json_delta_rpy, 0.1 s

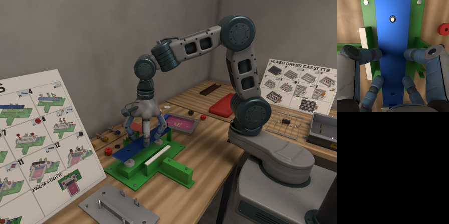R 516 171 114, 0 0 -100, 70 -71 0, 64, tips 0 -41 158, 42 0 158, 0 42 158, -41 0 158. Base. Camera 78 683 551, 50 -75 -44, -82 -57 5

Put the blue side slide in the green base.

{"arm": {"position": {"x": 0.0, "y": 0.1, "z": -2.0}, "grip": 0.31}}
